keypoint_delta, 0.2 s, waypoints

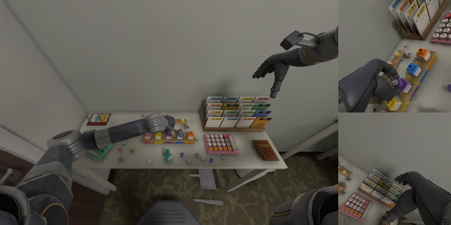R 342 261 371, 0 100 0, 0 0 100, 96, tips 15 -12 123, 21 106 124, 4 106 125, -13 107 122, -28 104 102. L -1 585 387, -4 100 3, -43 1 -90, 19, tips 14 -29 124, 24 -62 125, 6 -63 125, -10 -43 56, -22 -41 51. Base. Head 0 48. Camera 695, 0 74 67, 100 0 0

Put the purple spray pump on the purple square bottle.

R500500500500500500500500500 L501500500505500513492501487t501490497i499503499m500506498r500500500l500500500 B500500500 E500500
